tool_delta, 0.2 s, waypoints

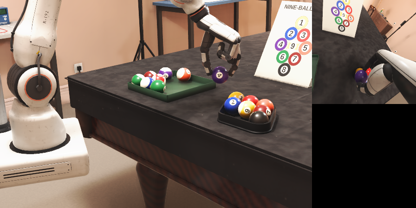R 195 403 1520, -7 100 2, 100 7 0, 30, tips 22 32 176, 21 102 178, 9 64 89, -14 60 79, -31 60 72. Camera 534, -1 32 95, 100 5 0

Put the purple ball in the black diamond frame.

R456505500501499519485t502525494i503476494m500500500r500500500l500500500
